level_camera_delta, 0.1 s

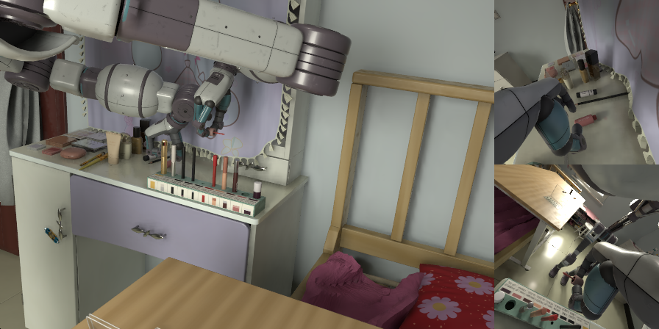R -75 357 1234, -11 99 5, -49 -1 -87, 6, tips 25 39 133, 27 75 135, 9 55 78. L -217 519 1491, 10 97 22, 93 -1 -37, 17, tips 24 -32 133, 26 -83 135, 8 -54 93. Base. Camera 551, 3 33 94, 100 -8 0

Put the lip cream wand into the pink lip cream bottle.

R500500500500500500494t501507498i501493498m500500500 L500503500500500500495t500498500i500500499m500500499 B500500500
